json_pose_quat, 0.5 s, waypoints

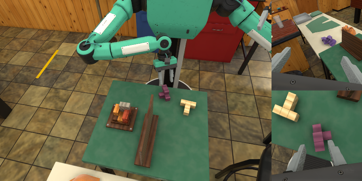R 422 -7 1001, 34 17 -92, 44 -90 0, 48. L 447 346 1365, 88 -34 -34, -46 -81 -36, 110. Base. Camera 1068 16 1723, -60 -18 -78, -22 97 -6
{"right": {"position": [0.422, -0.007, 1.001], "rotation": [0.044, -0.956, -0.219, -0.189], "gripper": 0.048}, "left": {"position": [0.447, 0.346, 1.365], "rotation": [0.005, -0.759, 0.306, -0.574], "gripper": 0.110}, "base": [0.000, 0.000, 0.000]}

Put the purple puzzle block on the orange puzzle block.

{"right": {"position": [0.445, 0.001, 0.947], "rotation": [0.043, -0.958, -0.215, -0.185]}}
